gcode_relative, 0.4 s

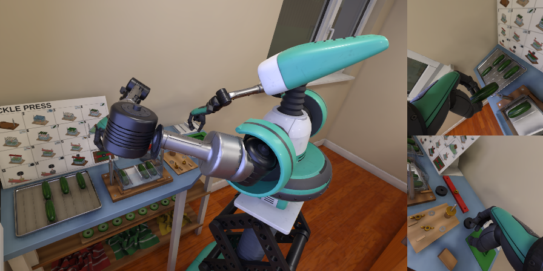R 449 -138 153, 0 0 -100, 98 18 0, 18, tips 15 30 125, 24 63 125, 6 63 126, -10 40 66, -21 39 60. L 495 302 227, -16 6 -99, -34 -94 0, 22, tips 15 -28 124, 24 -66 125, 7 -65 126, -10 -42 56, -22 -42 51. Base. Camera -96 680 718, 44 -73 -52, -80 -59 15

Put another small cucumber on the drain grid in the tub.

T1 G91 G1 X0.0 Y0.0 Z0.0 A0.0 B0.0 C0.0 S17.9
T2 G91 G1 X-17.0 Y-77.1 Z-26.6 A0.9 B3.5 C-0.8 S7.5
